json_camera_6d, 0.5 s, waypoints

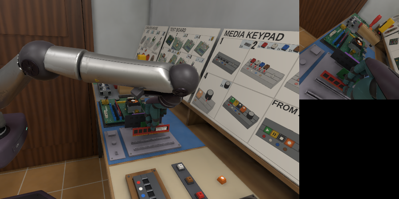R 9 90 591, -8 89 44, -33 -44 84, 0, tips 15 40 124, 23 53 125, 7 53 125, -10 42 56, -22 42 51. Base. Camera 372, 6 -92 -38
{"arm": {"position": [0.009, 0.090, 0.591], "rotation": [-0.941, 0.074, -0.331, -0.328, -0.441, 0.835], "gripper": 0.000, "thumb": [0.015, 0.040, 0.124], "index": [0.023, 0.053, 0.125], "middle": [0.007, 0.053, 0.125], "ring": [-0.010, 0.042, 0.056], "little": [-0.022, 0.042, 0.051]}, "base": [0.000, 0.000, 0.000]}

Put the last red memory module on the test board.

{"arm": {"position": [-0.036, 0.050, 0.598], "rotation": [-0.995, 0.099, 0.012, -0.033, -0.442, 0.896], "gripper": 0.000, "thumb": [0.018, 0.060, 0.116], "index": [0.021, 0.044, 0.121], "middle": [0.005, 0.042, 0.120], "ring": [-0.010, 0.042, 0.056], "little": [-0.021, 0.041, 0.052]}, "base": [0.000, 0.000, 0.000]}
